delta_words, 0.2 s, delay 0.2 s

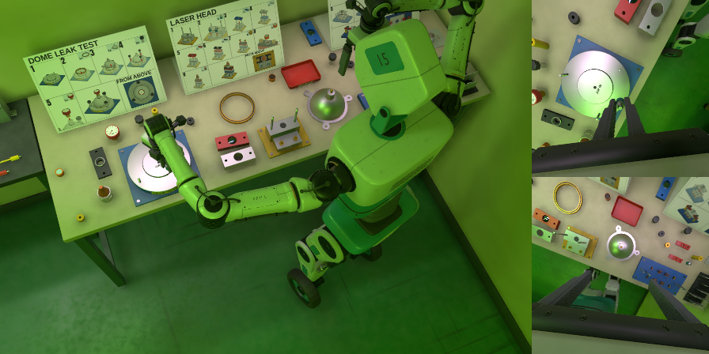R 365 1310 1035, 0 100 0, 80 0 60, 128. L -252 1509 736, -1 100 0, 83 1 -56, 19. Base. Camera 2506, 4 91 42, 100 -5 0

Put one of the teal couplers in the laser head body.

L right 93 down 2 away 36 ccw 8 tipright 1 close 19 B500500500
